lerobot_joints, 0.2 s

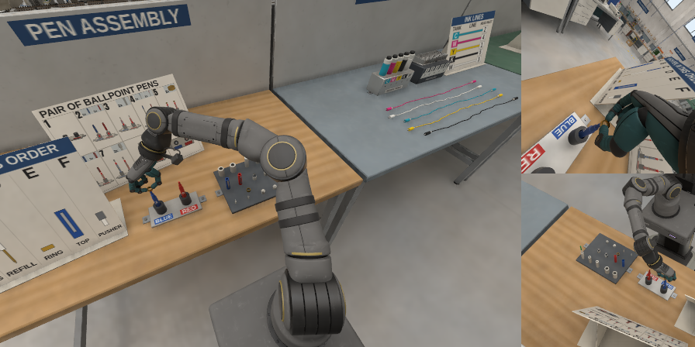R joints 24 58 76 73 -24 66 -59, 498 240 117, 0 0 -100, -10 99 0, 4, tips 15 26 91, 15 49 91, 6 38 53. Torso joints 494. Base. Camera 11 124 615, 60 -29 -74, -44 -90 0
{"j1.pos": 24.1, "j2.pos": 57.9, "j3.pos": 76.2, "j4.pos": 73.0, "j5.pos": -24.4, "j6.pos": 66.3, "j7.pos": -58.8, "grip.pos": 5, "thumb_x.pos": 14.7, "thumb_y.pos": 26.4, "thumb_z.pos": 90.8, "index_x.pos": 15.3, "index_y.pos": 48.7, "index_z.pos": 91.4, "middle_x.pos": 5.7, "middle_y.pos": 38.0, "middle_z.pos": 52.9, "t1.pos": 494.3, "forward.pos": 0.0, "left.pos": 0.0, "turn_left.pos": 0.0}

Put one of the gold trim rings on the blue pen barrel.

{"j1.pos": 19.7, "j2.pos": 56.9, "j3.pos": 73.3, "j4.pos": 69.0, "j5.pos": -25.9, "j6.pos": 70.7, "j7.pos": -56.5, "grip.pos": 0, "thumb_x.pos": 15.7, "thumb_y.pos": 30.4, "thumb_z.pos": 88.8, "index_x.pos": 15.7, "index_y.pos": 44.1, "index_z.pos": 89.0, "middle_x.pos": 5.7, "middle_y.pos": 38.0, "middle_z.pos": 52.9, "t1.pos": 494.3, "forward.pos": 0.0, "left.pos": 0.0, "turn_left.pos": 0.0}
